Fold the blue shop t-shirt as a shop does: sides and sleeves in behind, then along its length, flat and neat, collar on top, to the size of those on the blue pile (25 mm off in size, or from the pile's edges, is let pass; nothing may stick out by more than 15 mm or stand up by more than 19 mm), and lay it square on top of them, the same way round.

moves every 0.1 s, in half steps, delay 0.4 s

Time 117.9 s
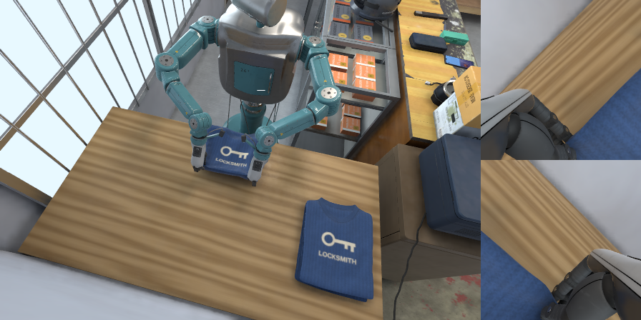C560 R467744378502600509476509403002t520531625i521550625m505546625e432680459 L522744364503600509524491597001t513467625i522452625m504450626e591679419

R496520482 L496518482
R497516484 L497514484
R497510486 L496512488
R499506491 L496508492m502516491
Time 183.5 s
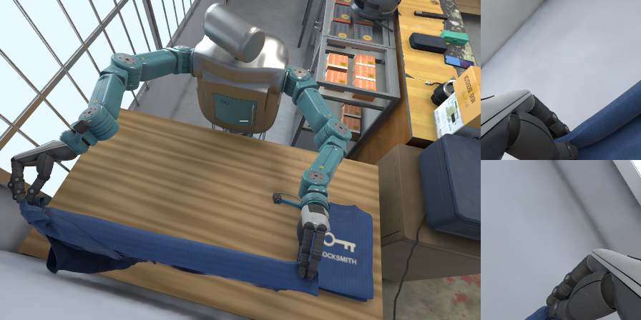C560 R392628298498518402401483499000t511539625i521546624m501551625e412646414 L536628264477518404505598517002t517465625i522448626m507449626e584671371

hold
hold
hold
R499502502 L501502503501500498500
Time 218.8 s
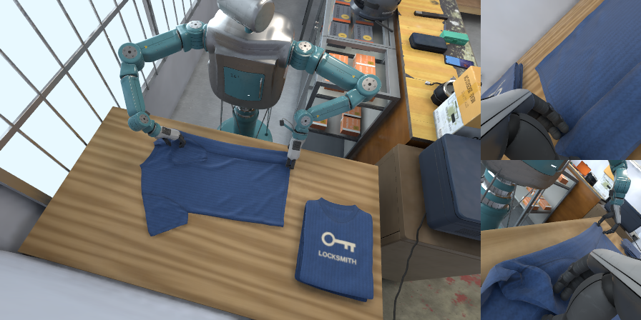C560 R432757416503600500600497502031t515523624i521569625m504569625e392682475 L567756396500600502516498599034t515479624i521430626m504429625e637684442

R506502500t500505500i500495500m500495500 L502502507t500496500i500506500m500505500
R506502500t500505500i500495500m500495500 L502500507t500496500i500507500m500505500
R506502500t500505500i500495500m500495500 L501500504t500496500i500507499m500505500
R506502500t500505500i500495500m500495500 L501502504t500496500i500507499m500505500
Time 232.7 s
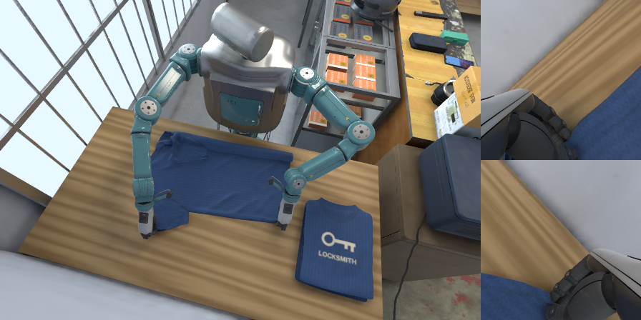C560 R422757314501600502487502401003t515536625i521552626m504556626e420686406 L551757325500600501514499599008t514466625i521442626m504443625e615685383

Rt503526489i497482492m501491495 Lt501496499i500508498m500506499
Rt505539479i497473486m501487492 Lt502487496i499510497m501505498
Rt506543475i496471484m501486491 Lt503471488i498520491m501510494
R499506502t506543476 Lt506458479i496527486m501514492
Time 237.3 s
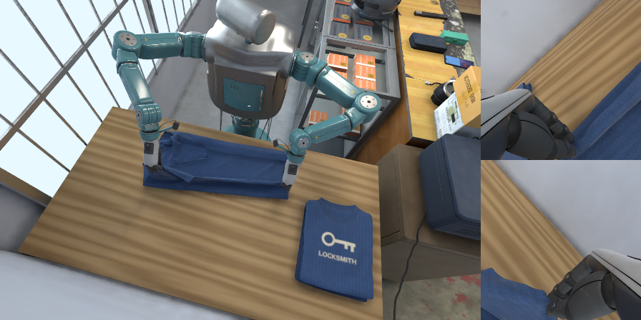C560 R429718365501600505486505401000t515539625i522552626m504549625e402653451 L556742360501600505514495599000t515462626i521449626m505449626e625679411

hold
hold
hold
hold
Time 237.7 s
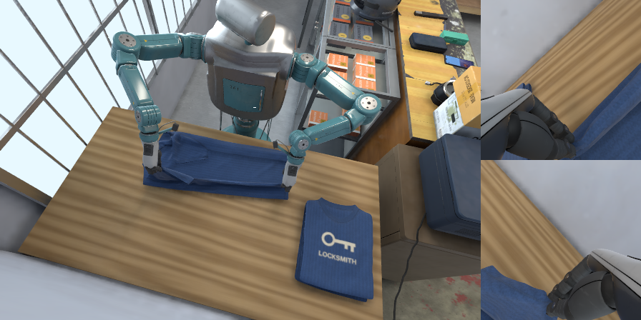C560 R429718364501600505486505401000t515539625i522552626m504549625e402653450 L556743359501600505514495599000t515462626i521449626m505449626e625679410

R501500504
R500502511502500501500 L499502502
R501504520503500499500e488510509 L501502504503500499500
R503504527504500499500e482516515 L501504504504500499500
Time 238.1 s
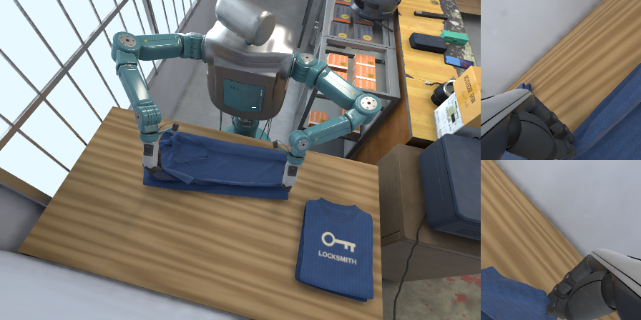C560 R429719364501600505486505401000t515539625i522552626m504549625e402653450 L556743359501600505514495599000t515462626i521449626m505449626e625679410

R504506536506500500500 L501506504504500499500
R506506543507500498500 L502508505504500499500
R508508548507500498500 L504508508504500499500
R509512552509500499500 L501508509506500500500
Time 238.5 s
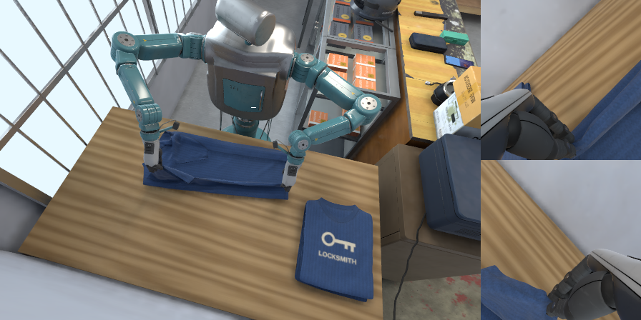C560 R429719367501600506486506401000t515540625i522552626m504549625e400654452 L556743359501600507514493599000t515462626i521449626m505449626e625679410

R507516556511500500500 L501510509507500498500
R507518558511500498500e487498525 L501510509507500498500
R507524558511500498500 L501512509506500500500
R509528557511500498500 L503512510506500500500
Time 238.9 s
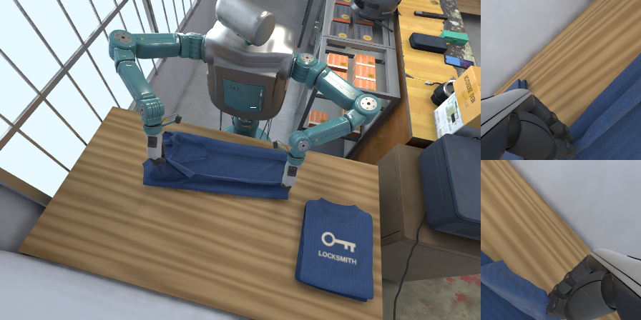C560 R431721376501599511486511402000t515540625i522552626m504549625e397655456 L556745361502600510514490599000t515462626i521449626m505449626e625680410

R508534554511500500500e480526520 L503514510507500498500
R507540550511500500500e482532515 L501514509507500498500
R505544544510500497500e487524512 L501516509506500500500
R506546543510500497500 L501516509504500499500
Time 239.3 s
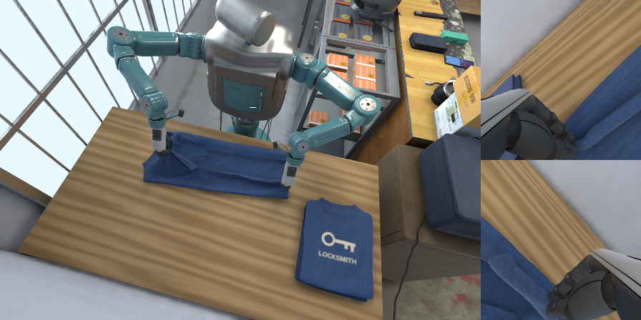C560 R432725389502598519486519403000t515540625i522552626m504549625e393656462 L556747363502599515514485598000t515462626i521449626m505449626e625680409

R505546538509500499500 L501512509504500499500
R505548534509500499500 L499512508504500499500
R504546531509500499500e492534504 L500512506
R503540527506500500500 L501512504503500499500
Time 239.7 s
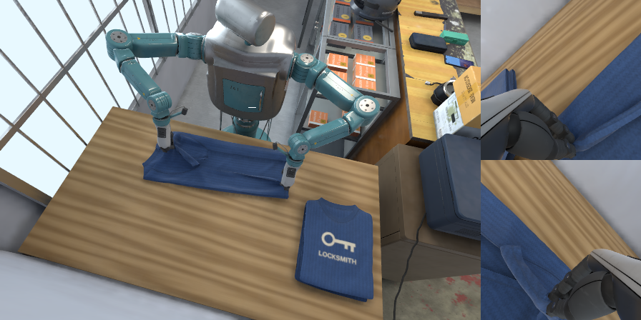C560 R434734400504597526487526404000t515540625i522552626m504549625e390661465 L557750365503598520513480597000t515462626i521449626m505449626e625681409

R503534522504500499500 L501510504503500499500
R502528518504500499500 L501508504
R502520511 L501504503502500501500
R502512507 L501502503
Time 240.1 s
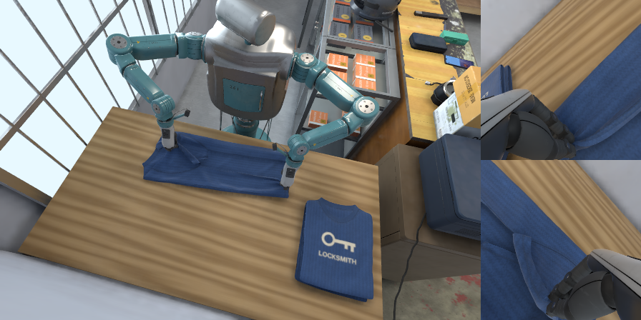C560 R435743407504595531487532406000t515540625i522552626m504549625e388666466 L557753367503598522513478597000t515462626i521449626m505449626e624682409

R501506504
hold
R500500500
hold
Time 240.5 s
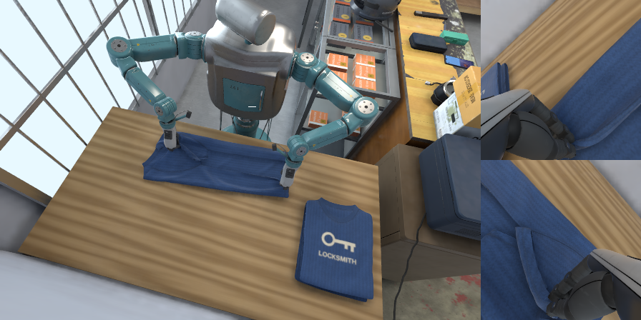C560 R435749411504594534487534407000t515540625i522552626m504549625e388669466 L557754368503597523513476596000t515462626i521449626m505449626e624682409

hold
hold
hold
R501500498
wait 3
R499500502t505541478i496471485m501488493 L501500503t506457476m500514491
R500500506t503526488i498485493m500498497 L501500504t504472486i498515492m500504495
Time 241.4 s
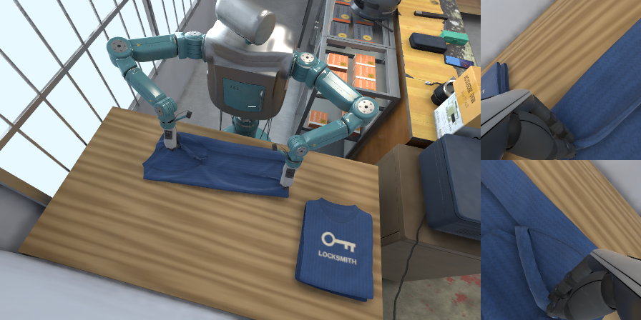C560 R435749411504594534487534407000t515540625i522552626m504549625e388670466 L557754368503597524513476596000t515462626i521449626m505449626e624682409

R500498511t501498497i499507499m500514500 L501500509t501500497i500491500m499486500
R502498513t500479499i499521500m500525500 L502500513t500518499i499478500m499479500
R503500516t500476500i497520499m501523501 L503500516t500522500i499478500m499482500
R503500520t500479501i498519499 L503500516i499483499m500487499
R503500520t500493500i499508499m500505500 L502500518t500508500i500494500
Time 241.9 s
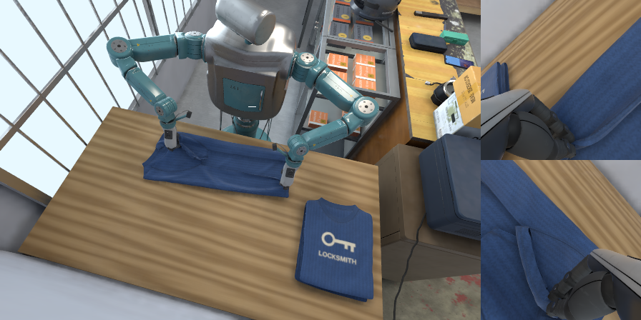C560 R435749411504594534487534407000t515540625i524552626m504551625e387670467 L557754368503597524513476596000t515462625i522448626m505447625e624682409

R501500520i500503500 L502500518t500502500i500498500m500497500
R502500518t500501500i500499500 L502500518
R503500516 L502500513
R502500511e494508511 L501500509
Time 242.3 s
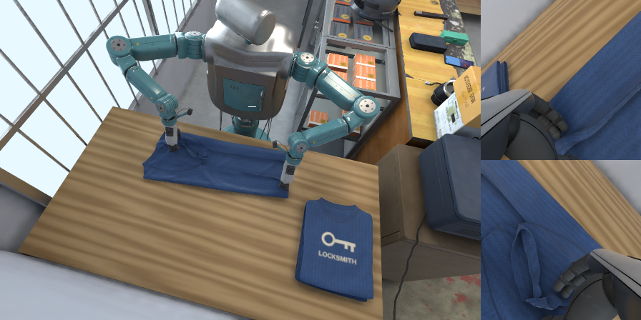C560 R436749415504594533487534407042t515518624i521575625m505575625e387670469 L558754372503597523513476596040t515481625i521425625m504426625e626682411

R500498506e494516511 L502500507
R501492503e495508509 L501496504
R501486498498500499500e498494506 L499490502
R499476496496500501500e500492506 L500484500498500499500
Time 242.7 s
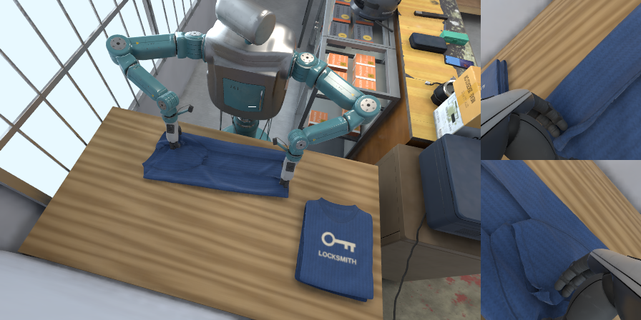C560 R437749419504594533487534407042t515518624i521575625m504576625e386671472 L558754375503597523513476596042t515482625i521425626m504424625e627683412

R499464491491500501500e501490509 L499478497496500501500
R498454487489500502500 L499472497496500501500
R498450482489500502500 L501470498496500501500
R490450475489500500500 L499466496494500500500
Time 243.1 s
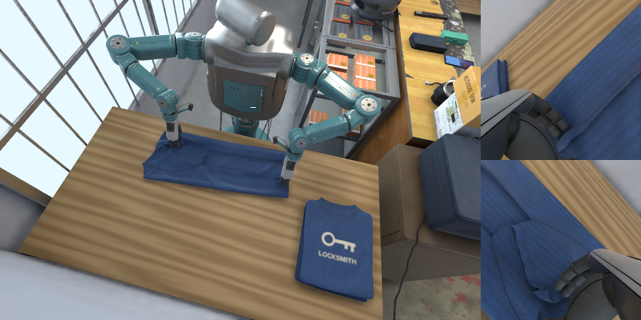C560 R437747419505594533487533406042t515518624i521575625m504576625e385672473 L558753376503597523513476596042t515482625i521425626m504424625e628683412

R480456467491500501500 L499466491493500502500e501480503
R469462457491500501500 L501468485493500502500e501482503
R463470450490500503500 L502472477493500502500
R453480442490500503500 L504476472493500502500
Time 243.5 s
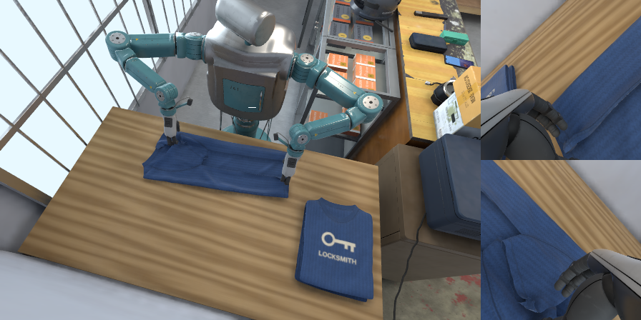C560 R436737415503597525487525404042t515518624i521575625m504576625e384670476 L558747375503598520513480597042t515482625i521425626m504424625e629681413

R446488438491500501500 L503480467491500501500
R442496436491500501500 L505484463492500499500
R440500436491500501500e503496486 L505486463494500500500
R442504436491500501500 L505490463493500502500
